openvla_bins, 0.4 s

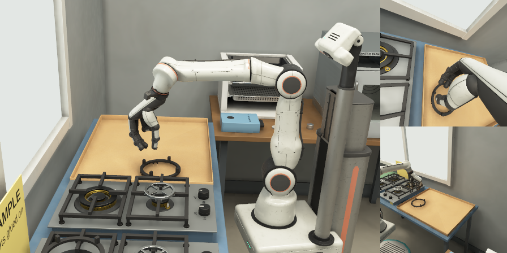R -154 65 1732, 17 95 25, -82 0 57, 31, tips 22 39 177, 34 92 178, 9 92 178, -14 57 94, -30 55 85. Base. Camera 1676, 3 -93 -38

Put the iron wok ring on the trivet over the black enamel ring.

114 119 182 121 116 111 28 129 137 125 127 123 127 128 124 126 128 129 125 128 128 126 128 128 128
